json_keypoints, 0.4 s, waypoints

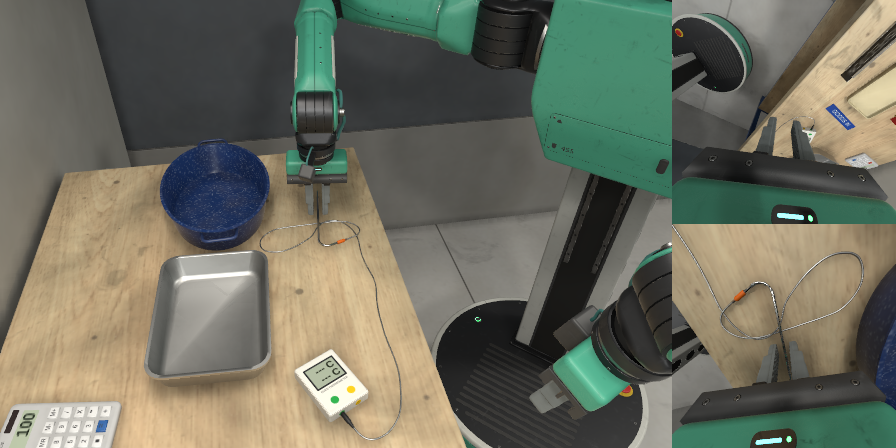R 377 -453 23, -1 0 -100, 60 -80 -1, 17. L 658 63 190, -11 -31 -95, 94 -34 0, 22. Camera 1060 65 689, -63 -44 -64, -57 82 0
{"right": {"points": [377.8, -453.3, 142.7, 365.7, -438.5, 22.8, 387.9, -467.9, 22.6]}, "left": {"points": [671.8, 99.6, 303.8, 678.2, 55.8, 190.3, 638.3, 70.0, 190.5]}}

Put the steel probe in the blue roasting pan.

{"right": {"points": [377.9, -453.5, 128.5, 365.8, -438.7, 8.6, 388.1, -468.1, 8.4]}, "left": {"points": [671.7, 99.7, 303.8, 678.1, 55.8, 190.3, 638.2, 70.1, 190.5]}}
